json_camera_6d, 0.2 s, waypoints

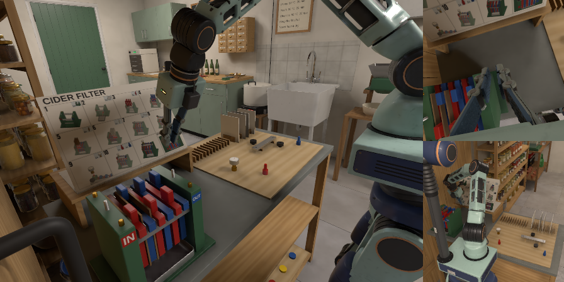R -113 -11 619, -28 73 63, 70 -30 65, 14. Base. Camera 486, -4 -92 -38
{"arm": {"position": [-0.113, -0.011, 0.619], "rotation": [-0.661, -0.620, 0.422, 0.696, -0.297, 0.654], "gripper": 0.014}, "base": [0.000, 0.000, 0.000]}

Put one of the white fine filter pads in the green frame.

{"arm": {"position": [-0.090, -0.035, 0.678], "rotation": [-0.672, -0.604, 0.428, 0.691, -0.304, 0.656], "gripper": 0.015}, "base": [0.000, 0.000, 0.000]}
